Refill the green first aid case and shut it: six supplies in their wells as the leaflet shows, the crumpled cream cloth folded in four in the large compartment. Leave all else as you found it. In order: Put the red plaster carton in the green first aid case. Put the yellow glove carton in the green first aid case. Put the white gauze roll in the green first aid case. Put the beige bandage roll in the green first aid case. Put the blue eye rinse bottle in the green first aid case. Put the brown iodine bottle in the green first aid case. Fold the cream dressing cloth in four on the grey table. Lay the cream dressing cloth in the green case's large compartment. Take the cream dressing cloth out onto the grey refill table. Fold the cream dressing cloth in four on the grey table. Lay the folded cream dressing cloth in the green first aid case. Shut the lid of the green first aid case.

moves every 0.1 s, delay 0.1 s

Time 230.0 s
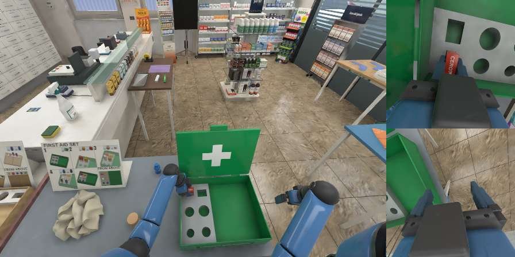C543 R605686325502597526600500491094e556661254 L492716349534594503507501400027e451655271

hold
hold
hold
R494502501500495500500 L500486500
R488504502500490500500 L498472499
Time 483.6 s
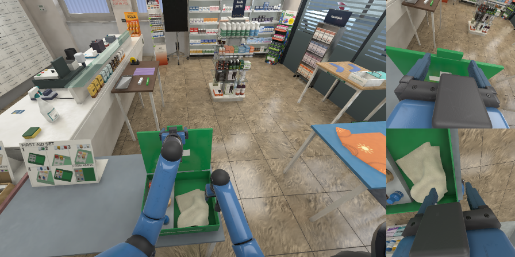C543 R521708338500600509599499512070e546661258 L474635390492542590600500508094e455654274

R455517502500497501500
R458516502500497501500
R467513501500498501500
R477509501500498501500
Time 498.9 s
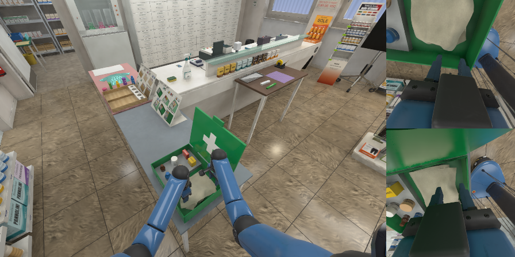C543 R527714365500600500557500418042e542653287 L483713341500600500557501418042e453656267

hold
hold
hold
hold
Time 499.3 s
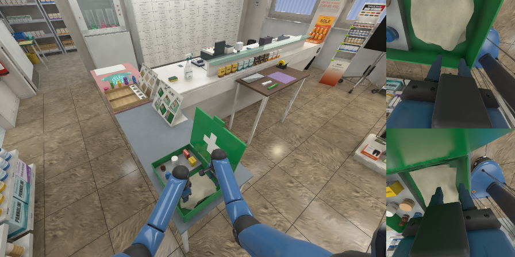C543 R527714365500600500557500418042e543653287 L483713342500600500557500418042e454656267

hold
R502512501501500499496 L498511498498500503500
R502524503502499497500 L494524496496499505500
R502534505502499496500 L492533494495499507500
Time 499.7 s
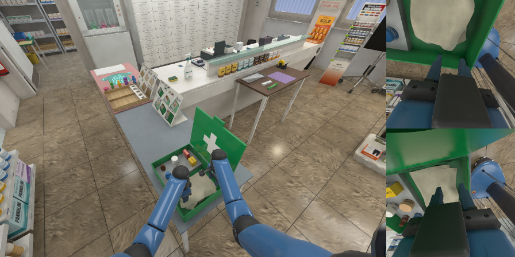C543 R527716366501600501557500418042e542653287 L483715341498600499557500418042e454656268

R502538506503499496500 L491537494494499508500
R502535504503500497500 L493533496496499507500
R501529502 L496527497498500504500
R501524501 L498524498499500502500
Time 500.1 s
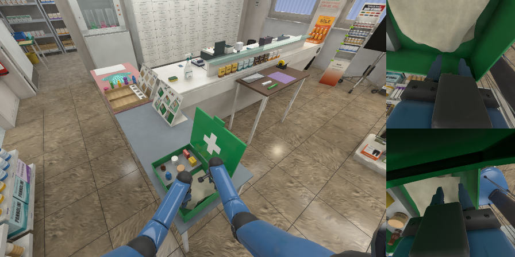C543 R529732367506600504558500419038e541651290 L480730339487599491558500419042e457654272

R501522500501499499500 L499522498
R500521500 L500520499
R499517500 L500517500
R500510500 L500510501
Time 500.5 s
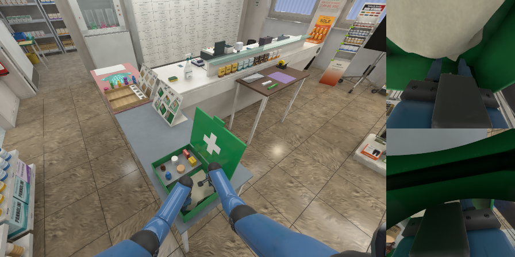C543 R529742368507600505559500419038e540648295 L479740338485598490558500419042e458652276

hold
hold
R501503498499501500490 L500500500500500500490
R501503498499500500490 L500500500500500500490
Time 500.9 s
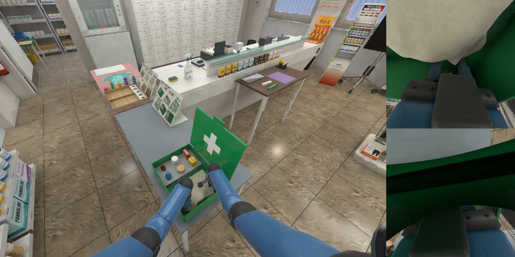C543 R529744369507600506559501419038e539647297 L479743339486598490558501419042e459651278

R501503498499500500490 L500500500499500500490
R501503498500500499490
R501503498500500499490 L500500500500500500490
R501503498499500500490 L500500500500500500490
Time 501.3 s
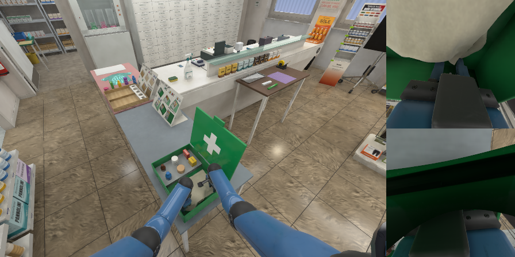C543 R529744369506600506558501419028e540647297 L479743339486598490558500419032e459651278

R501503498499500500490 L500500500500500500490
hold
R501503497499500499491 L500500501500500500490
R501503497499500499491 L500500501500500500490
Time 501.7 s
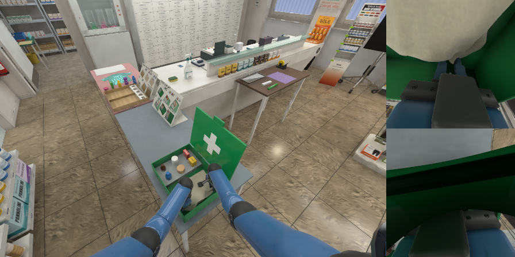C543 R528744369506600506558501419018e540647297 L479743338486598490558500419022e459651278

R501503497499500499491 L500500500500500500494
L500500500500500500494
R501504498500500500495 L500500500500500500494
R501504498500500500495
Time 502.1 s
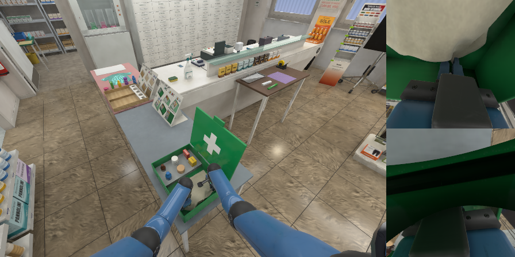C543 R528744369507600505558500419009e539647297 L479743339486598490558500419012e459651278

R501503497499500500495 L500500500500500500495
hold
hold
hold
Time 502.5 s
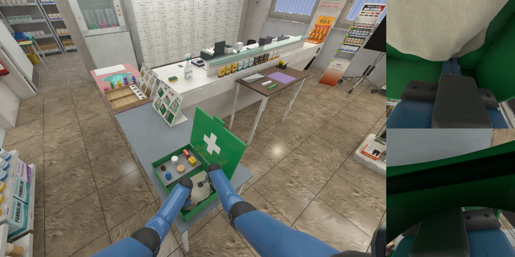C543 R528744369506600505558501419003e539647297 L479743339486598490558500419003e459652278

hold
hold
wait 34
L501501501
hold
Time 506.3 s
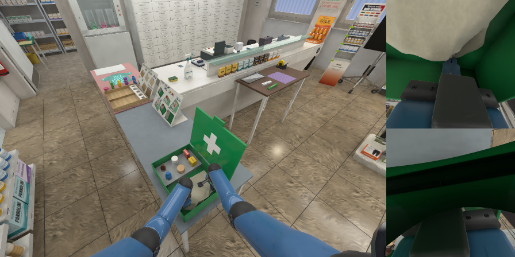C543 R528744369506600505558501419003e540647297 L479743339486598490558500419002e459652278

L500500501
hold
hold
R500493500499500501500 L500491501502500497500
R499481503497500503500 L500481502504500494500
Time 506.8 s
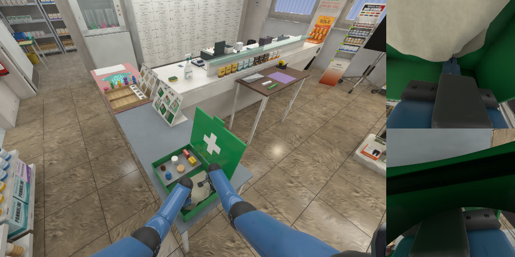C543 R528744369506600505558501419003e540647297 L479743339486599490558500419002e459651278

R496468508497500504500 L499471504506500492500
R493460512498500504500 L497464507507500492500
R490459515500500504500 L494461511507500495500
R487461519502500504500 L491462515505500499500
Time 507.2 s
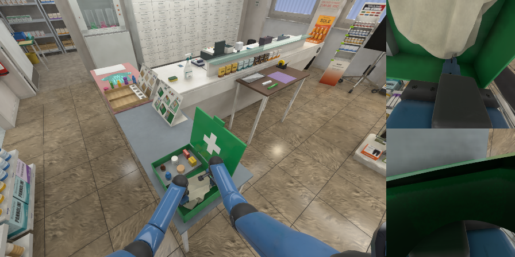C543 R527731371501600502558501419003e541648296 L478731340496600498558501419002e453656268

R486464521502500503500 L490464518504500501500
R487467521502500502500 L490467518504500502500
R490475517503500502500 L492474514503500502500
R493483511502500502500 L494482509502500502500
